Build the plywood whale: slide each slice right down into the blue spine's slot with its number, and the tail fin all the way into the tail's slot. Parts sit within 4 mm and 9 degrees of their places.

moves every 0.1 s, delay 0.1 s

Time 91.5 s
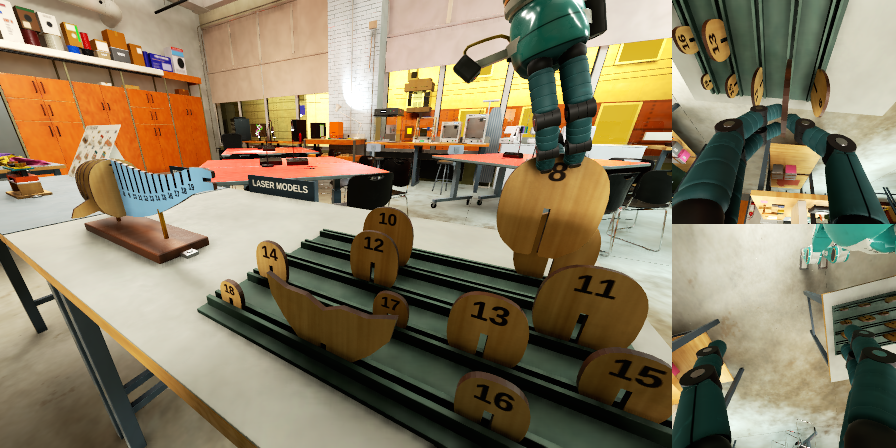C520 R591432208501600500424501565126t500425646i512574647m488574647e563404145 L552500322526595484545502589000t500509645i512492647m488492646e458440327 E541520

L434490524499486500500e432489502
L434490523499485500500
L434490523499484501500
L433491525499482501500
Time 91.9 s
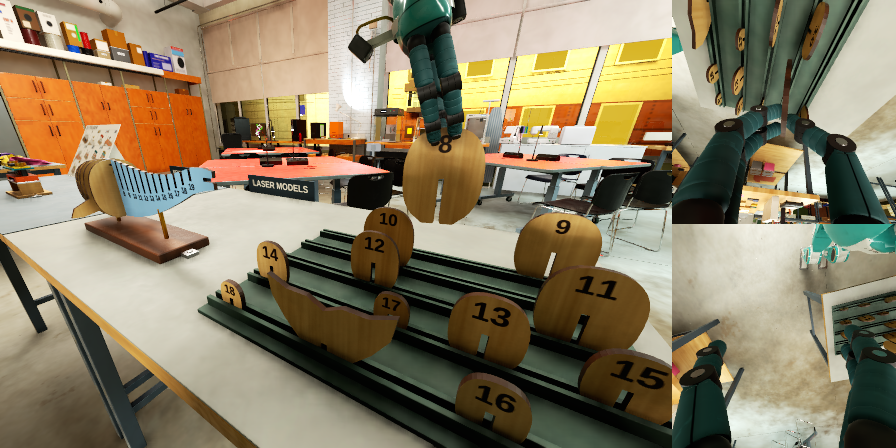C520 R591432208501600500424501565126t500425646i512574647m488574647e563404145 L523495333530595489525503597000t500509645i512492647m488492646e428438327 E541520

L433490525499481501500
L433490524499481501500
L434490524499481500500
L435490524499480500500
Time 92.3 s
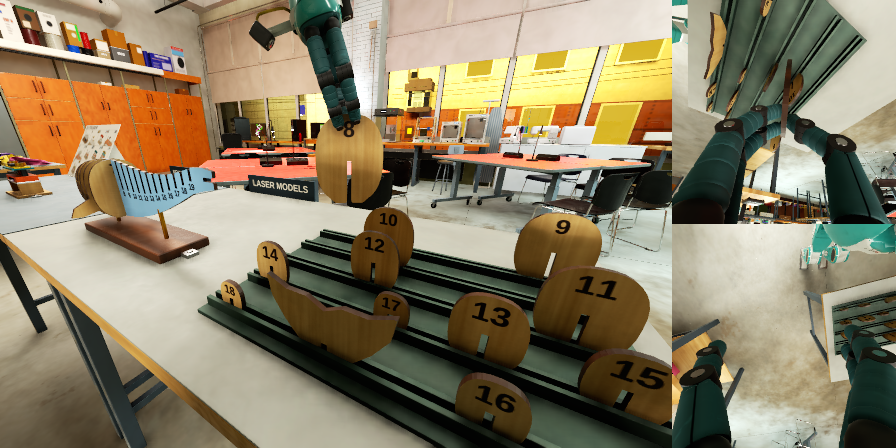C520 R591432208501600500424501565126t500425646i512574647m488574647e563404145 L494491344532595497497505600000t500509645i512492647m488492646e403440318 E541520

L434490524499480501500
L434490524499480501500
L434490524499480500500
L434490524499480500500
